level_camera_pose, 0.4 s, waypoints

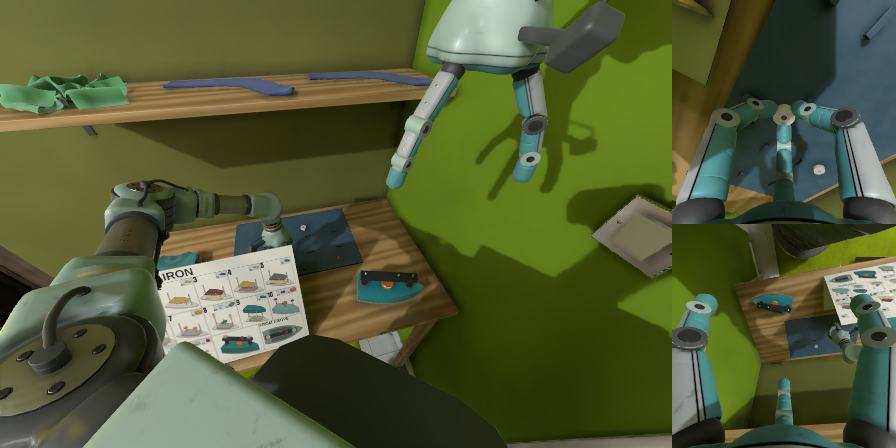R 131 129 251, 0 100 0, -91 0 42, 142, tips 0 -82 147, 71 41 147, -71 41 147. L -200 657 509, 0 100 0, -98 0 20, 19, tips 0 18 146, 15 -9 146, -15 -9 146. Base. Camera 716, 0 70 72, 100 0 0
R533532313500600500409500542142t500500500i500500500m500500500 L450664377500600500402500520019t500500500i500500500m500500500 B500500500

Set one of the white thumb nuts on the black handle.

L451647377500600500402500520004t500493497i490505495m510505495
